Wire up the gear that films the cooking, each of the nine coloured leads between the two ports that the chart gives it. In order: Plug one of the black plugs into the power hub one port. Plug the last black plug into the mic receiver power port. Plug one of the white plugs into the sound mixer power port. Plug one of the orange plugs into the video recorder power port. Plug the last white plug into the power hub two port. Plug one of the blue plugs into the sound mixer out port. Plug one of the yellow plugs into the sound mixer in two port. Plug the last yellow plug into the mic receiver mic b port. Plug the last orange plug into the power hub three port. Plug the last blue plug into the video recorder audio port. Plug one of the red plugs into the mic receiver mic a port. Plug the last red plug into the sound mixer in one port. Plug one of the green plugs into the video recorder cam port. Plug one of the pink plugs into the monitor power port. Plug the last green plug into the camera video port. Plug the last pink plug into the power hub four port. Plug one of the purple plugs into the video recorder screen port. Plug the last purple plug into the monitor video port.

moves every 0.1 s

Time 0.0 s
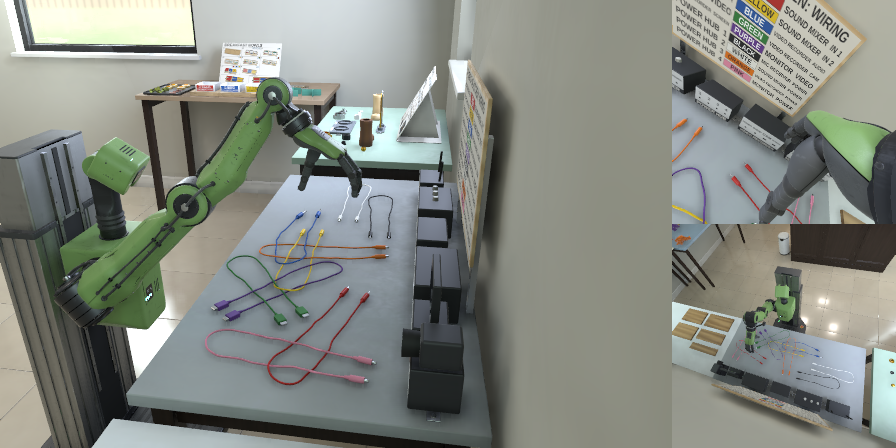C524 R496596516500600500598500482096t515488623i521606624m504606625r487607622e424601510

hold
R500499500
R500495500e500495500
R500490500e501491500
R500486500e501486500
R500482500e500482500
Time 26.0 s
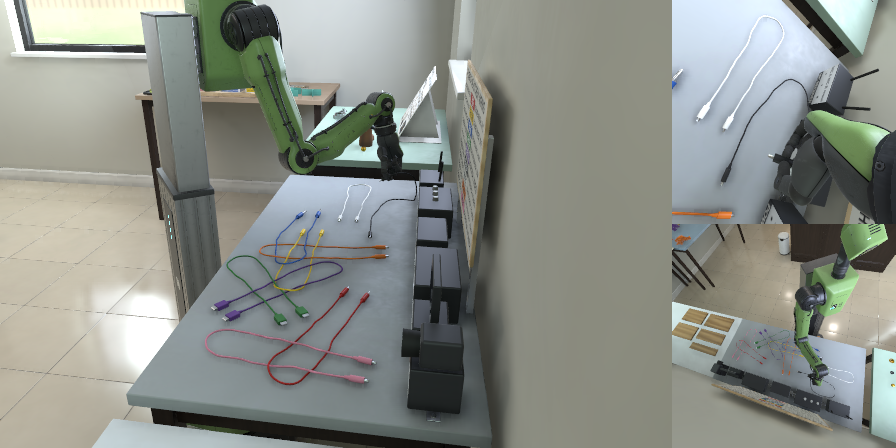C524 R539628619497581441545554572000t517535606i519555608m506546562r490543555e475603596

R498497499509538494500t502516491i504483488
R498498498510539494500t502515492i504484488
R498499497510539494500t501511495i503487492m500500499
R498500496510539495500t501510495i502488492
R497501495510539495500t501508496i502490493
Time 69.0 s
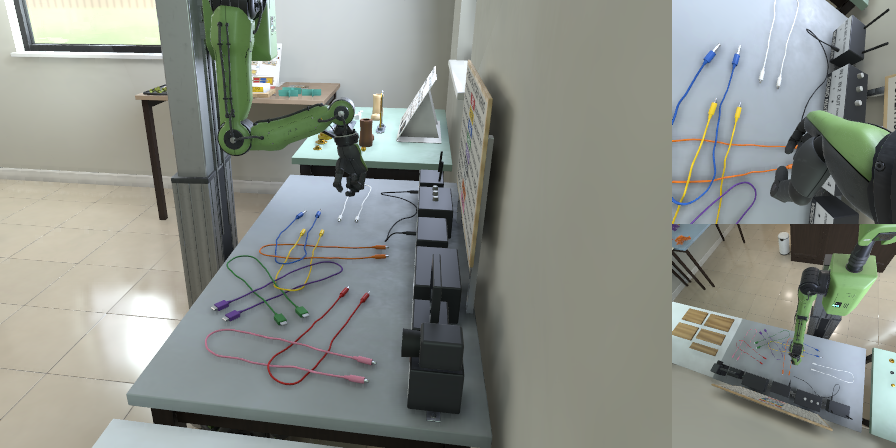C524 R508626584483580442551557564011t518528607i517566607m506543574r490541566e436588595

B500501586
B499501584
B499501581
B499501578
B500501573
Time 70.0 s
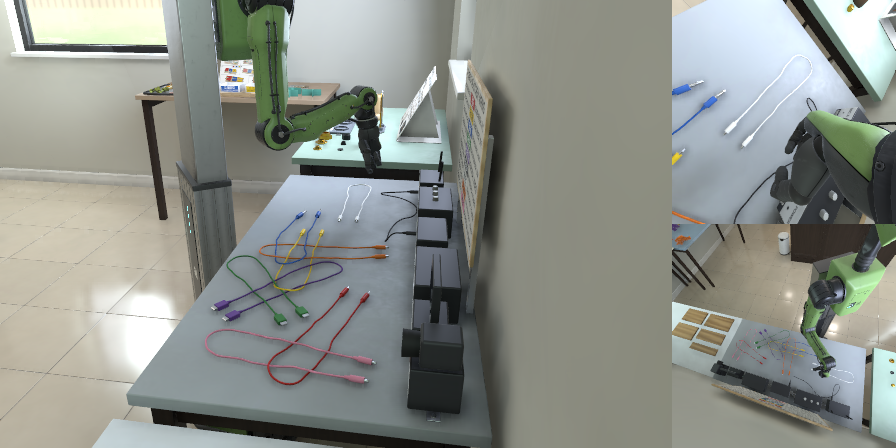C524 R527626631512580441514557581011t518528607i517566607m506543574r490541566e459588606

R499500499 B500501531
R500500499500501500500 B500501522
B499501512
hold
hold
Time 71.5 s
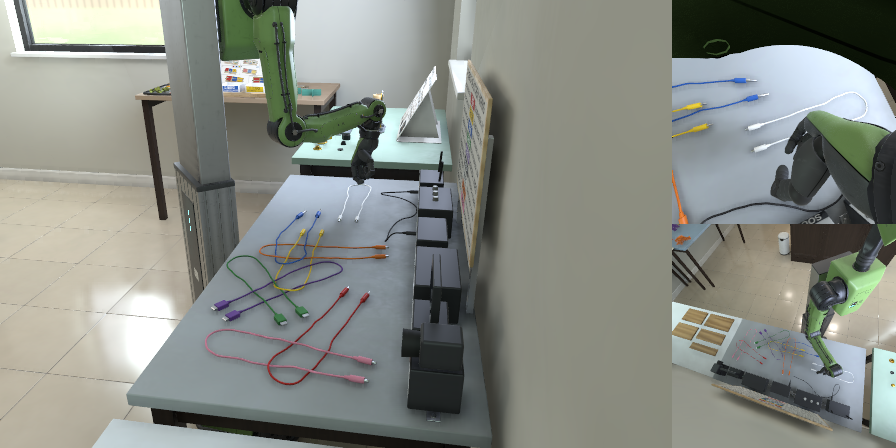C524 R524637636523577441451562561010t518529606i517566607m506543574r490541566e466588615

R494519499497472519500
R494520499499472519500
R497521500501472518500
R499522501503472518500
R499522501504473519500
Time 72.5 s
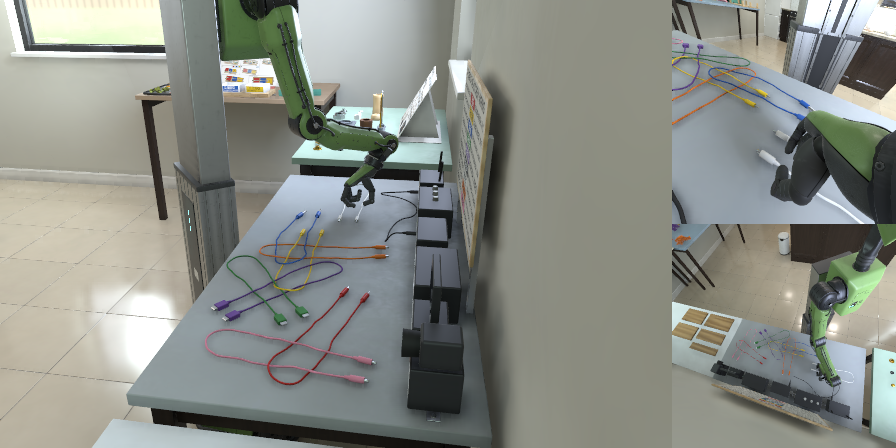C524 R519657635511593466401510495010t518529606i517566607m506543574r490541566e480586624

R494505497
R498502499500499502500
hold
hold
R499503496500499501500
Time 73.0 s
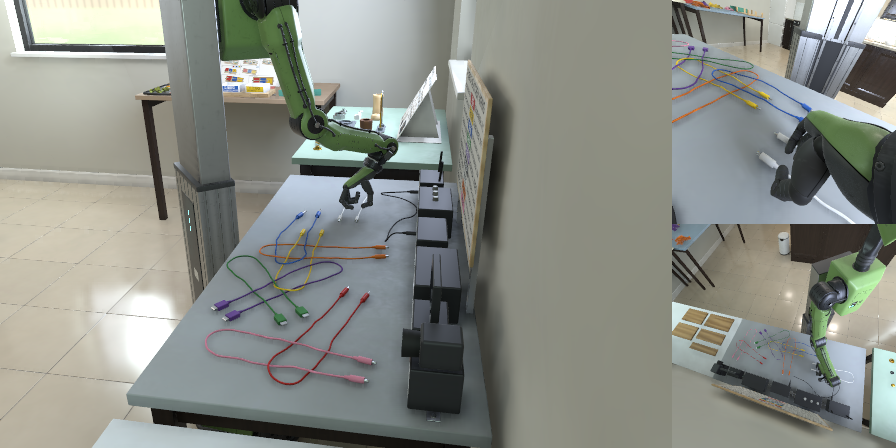C524 R518658634509594466401507493010t518529606i517566607m506543574r490541566e481586625

R499506492499498503500
R499510490499498504500
R500512490499498504500
R500513492499498503500
R500512495500499502500
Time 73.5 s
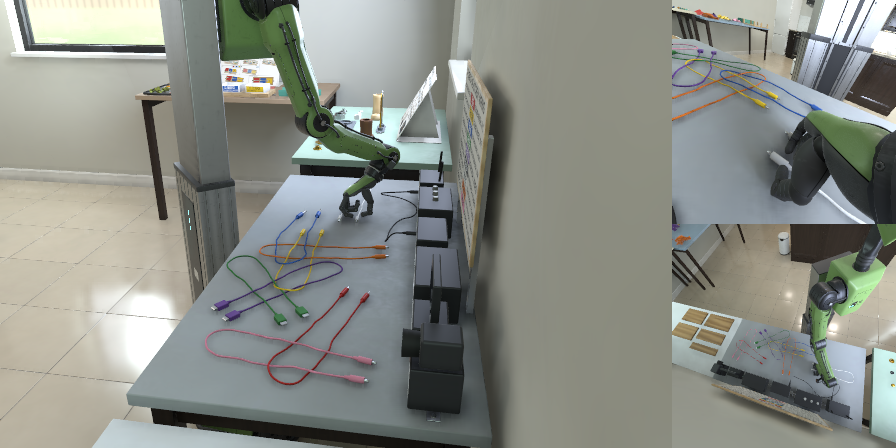C524 R518664629504593465401501489010t518529606i517566607m506543574r490541566e485585625

R500509498
R499505499
R500502500500500500500
hold
Rt499504501i500496501
hold
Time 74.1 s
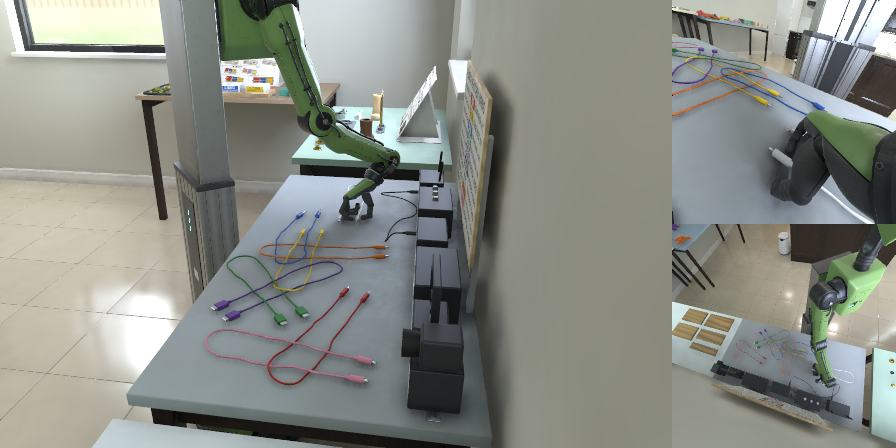C524 R517666629504593465401500489010t518530606i518565607m506543574r490541566e487584625

Ri500496501
Rt500502500i501495500
Rt500502500i501495500
Ri501495500
Rt499503500
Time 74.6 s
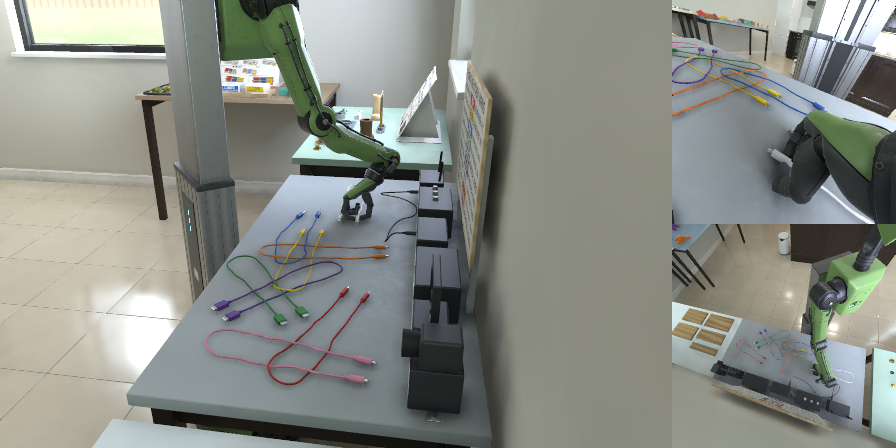C524 R517666629504593465401500489003t518533606i519559608m506543574r490541566e487584625

Rt500505497i501494497m500500499r500500499
Rt501512493i502488492m500500497r500500497
Rt502517489i503483488
Rt502516491i503484490m500500497r500500497
Rt503517492i504483490m500500497r500500497
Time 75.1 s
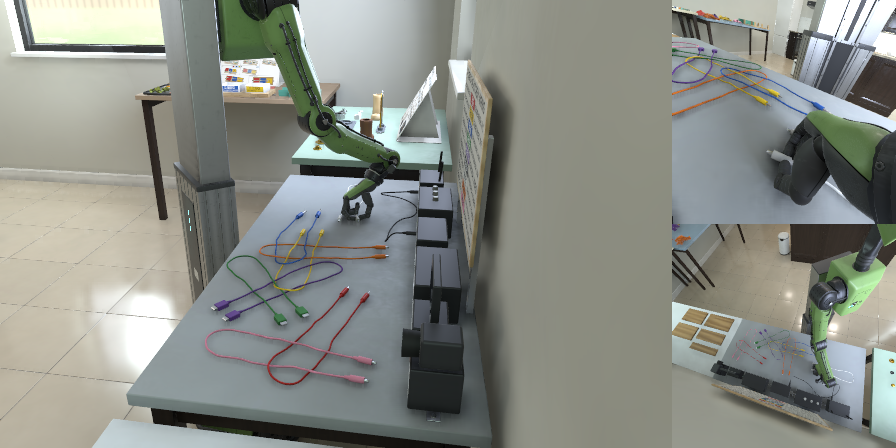C524 R517666629504593465401500489000t518536604i519557607m507543571r490541563e487584625

Rt502513494i502486492m500500497
Rt502509496i502489495m500500497r500500497
Rt502511494i502488493m500500497r500501497
R500499500500500499500t502514492i501485490m500500497
R501497500501500498500t503516491i500483489m500500497r500501497
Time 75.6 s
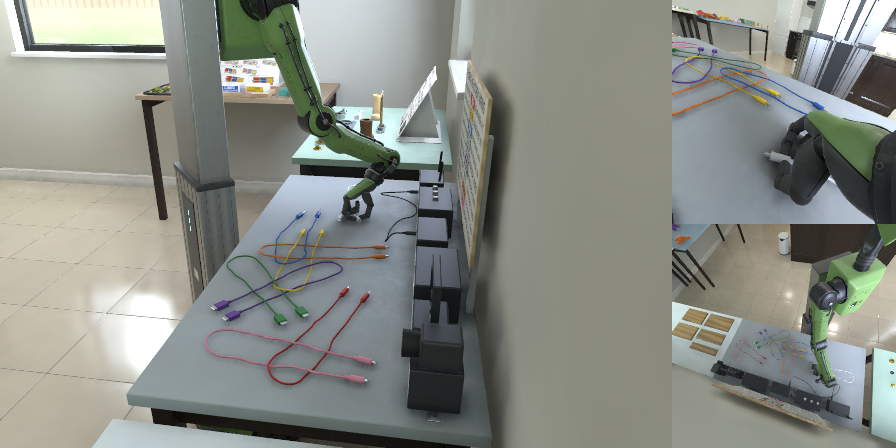C524 R517666629504593465401501489000t517536605i522556608m507543566r490541558e487584625

R501494500502499496500t503515491i500484489m500500497r500501498
R501489500503499494500t503511494i501488493r500501498
R502483502505500490500t502506497i501493496m500501498
R503477507507501485500r500501499
R505471513507507481500t502508496i500491495m500502499
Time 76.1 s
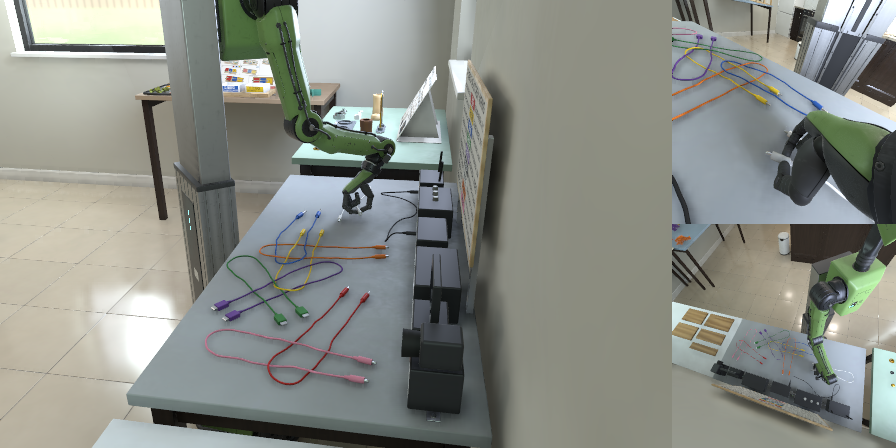C524 R519659631519594472402517489000t518535605i519556607m507544563r490543556e476587619

R508465520505517478500t502511495i502490494
R509465522503527478500t502513494i502488493
R507470521501533481500t502514492i503487491
R505476517500536485500t503516491i503485490
R504481515499538488500t503517490i501483488
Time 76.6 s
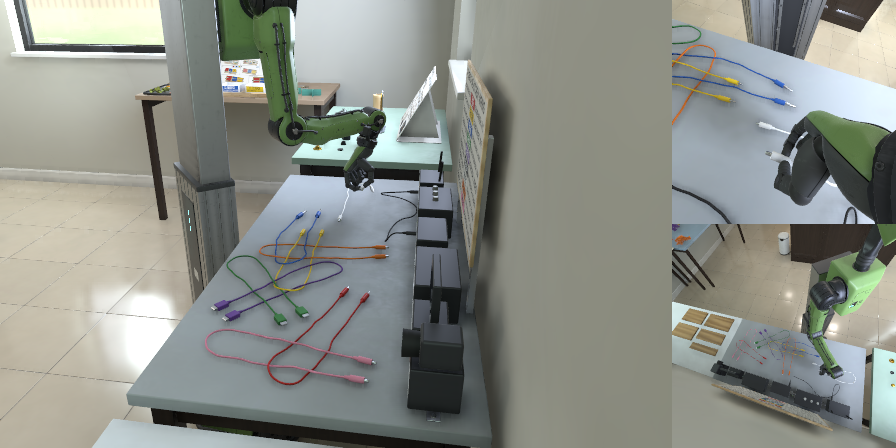C524 R523642640536585461419549533000t517536605i519556607m507546562r490543555e466588619

R503485513499538490500
R502488511499539491500
R501490509499539492500
R500492508499539493500
R500494507499539494500
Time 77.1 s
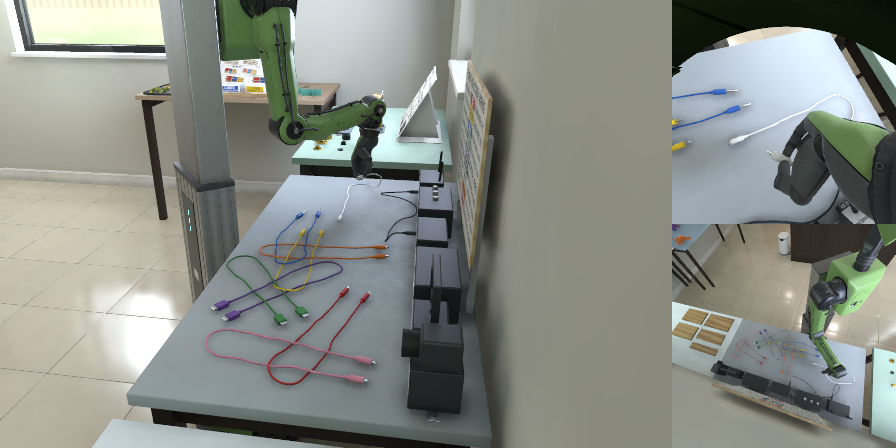C524 R523636645514580441467560573000t518536605i519556607m507546562r490543555e467588621

R500495507500539494500
R500496506500539494500
R499498504500539495500
R500499503500540495500
R501499502501540496500
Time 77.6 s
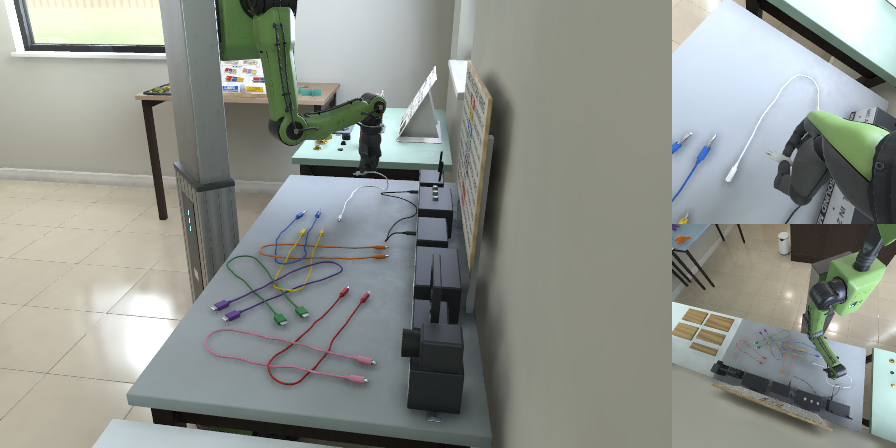C524 R522634647479580444528560575000t518536605i519556607m507546562r490543555e467588619

R501500501501539496500
R501501499501539496500
R502502497501539496500
R503502495501540496500t503515492i503485490
R503502494501540496500t504517490i504484488
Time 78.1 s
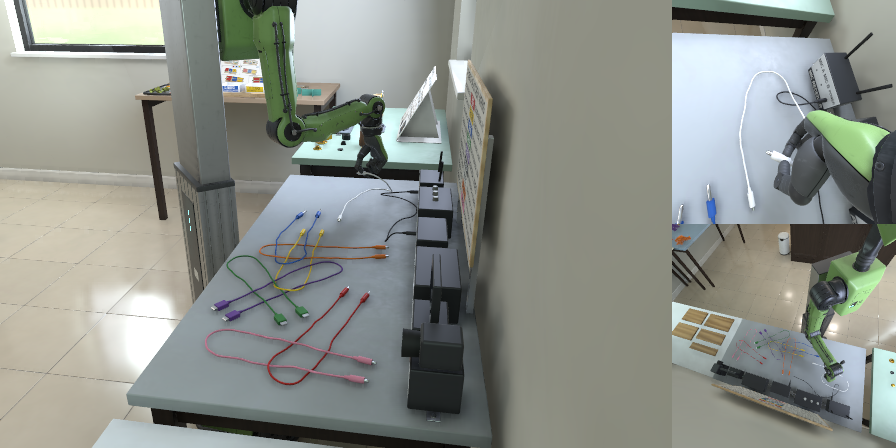C524 R522635648453583470574555538000t518536605i519556607m507546562r490543555e466588614

R504503492501539496500t503515492i503485490
R505504489501539496500t503517491i503484489
R506504486500540496500t503515492i504485490
R507504482500540495500t503516491i503484489
R508505479499539495500t502512494i502488492
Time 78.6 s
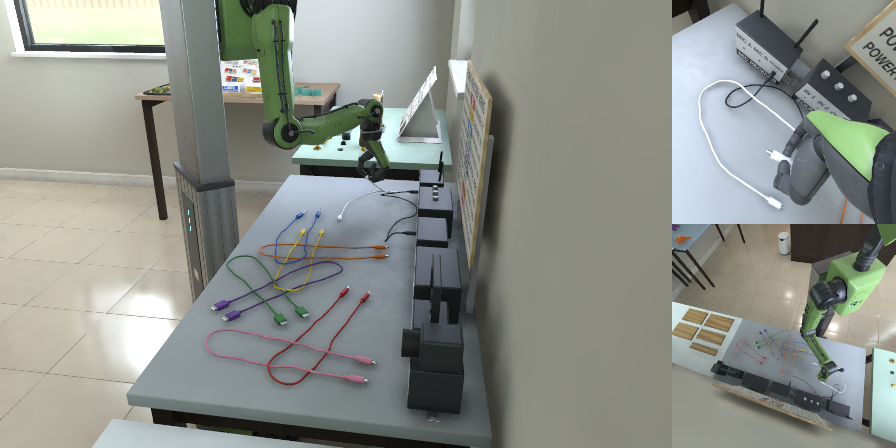C524 R524637643452587507585549479000t518536605i519556607m507546562r490543555e464588605

R509505475498539495500
R511505471497539495500t502508496i501491494
R512505465495539494500
R513506459494539493500t503511495i501489493
R515505452492538493500t502513493i503488492
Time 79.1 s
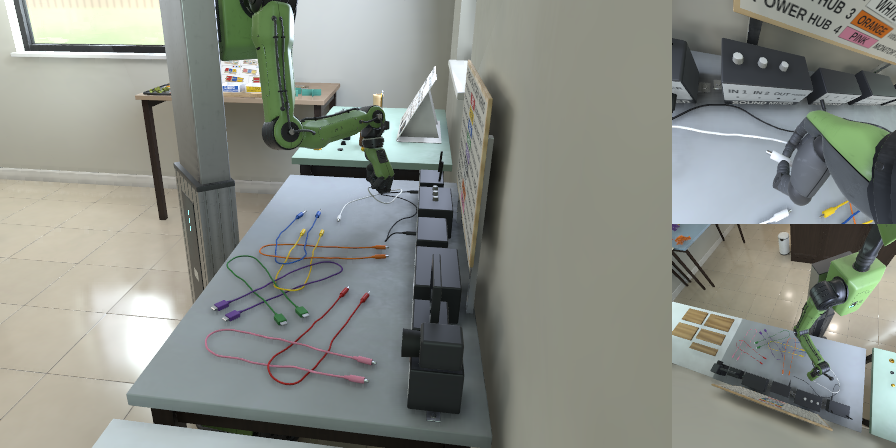C524 R531640628474592529554538425000t519535605i519556607m507546562r490543555e466585593

R517504446490537492500t502515492i503486491
R517503441488535492500t503517491i504484489
R517502439487531492500
R515500442487526493500t503519490i504482488
R513498448488521494500t503517491i504484489
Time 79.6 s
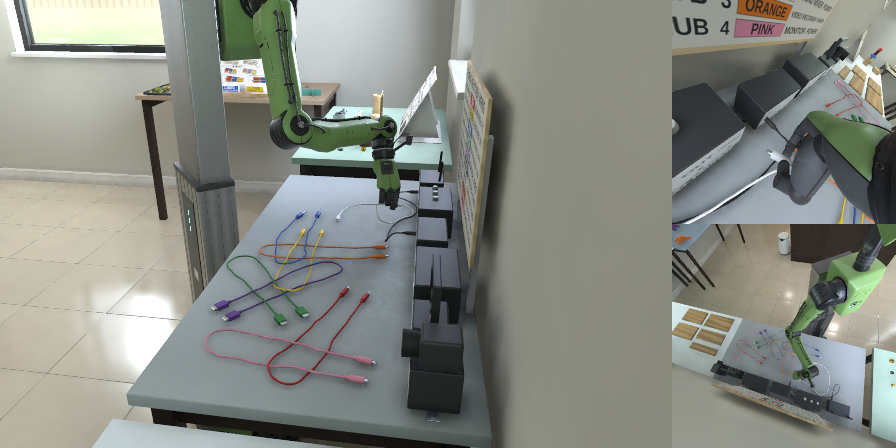C524 R540642599502599516506516401000t519536605i519556607m507546562r490543555e473580581

R509497459490516495500t502515493i503485491
R506497470492512496500t501510496i502489494m500500499
R504497481495507498500t501508497i502491495
R502498491m500499500
Rm500500501
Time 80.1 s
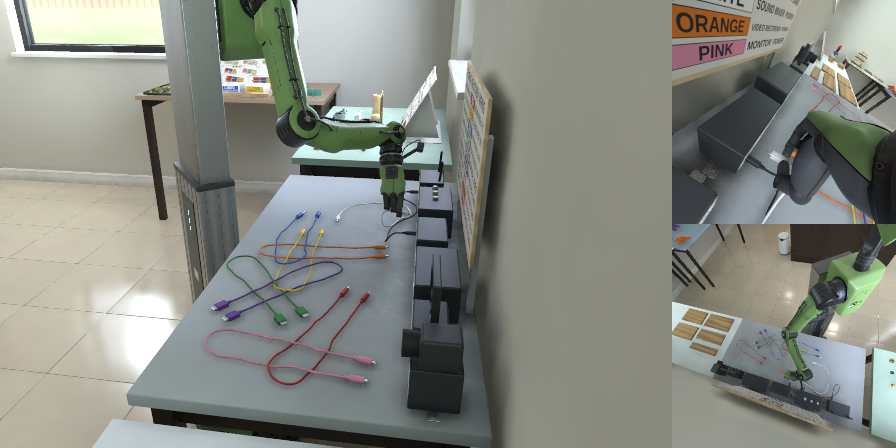C524 R544641584509600504488505401000t518536606i519556608m507545561r490543555e477577576

hold
hold
B498500504
B491500516
B481499533
